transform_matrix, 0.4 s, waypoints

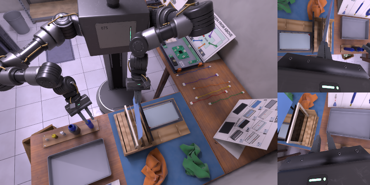R 536 -217 244, 57 30 -76, 46 -89 0, 22. L 510 37 310, 51 -10 -85, -8 -99 7, 0. Base. Camera 798 -79 977, -44 18 -88, 23 97 8
right matrix: 0.679 0.458 0.573 0.536 0.347 -0.889 0.300 -0.217 0.647 -0.005 -0.763 0.244; gripper: 0.022
left matrix: 0.855 -0.077 0.514 0.510 -0.030 -0.995 -0.098 0.037 0.518 0.068 -0.852 0.310; gripper: 0.000
base: 0.000 0.000 0.000

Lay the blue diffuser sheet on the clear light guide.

right matrix: 0.679 0.458 0.574 0.536 0.347 -0.889 0.299 -0.217 0.647 -0.003 -0.763 0.244
left matrix: 0.817 -0.425 0.390 0.497 -0.271 -0.880 -0.391 0.207 0.509 0.214 -0.834 0.312
